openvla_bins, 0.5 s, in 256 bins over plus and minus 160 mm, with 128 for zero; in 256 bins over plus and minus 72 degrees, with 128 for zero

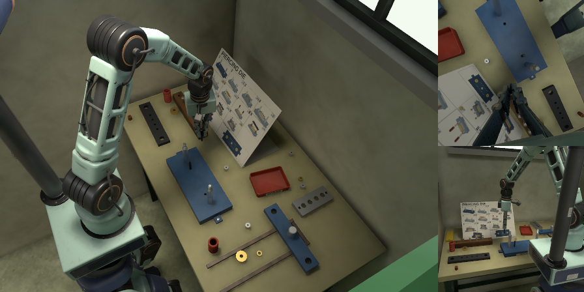R -63 -53 1221, -1 59 81, -97 18 -15, 7. Base. Camera 1099, 2 -60 -80

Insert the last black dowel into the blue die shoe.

136 207 77 128 128 128 0 128 128 128
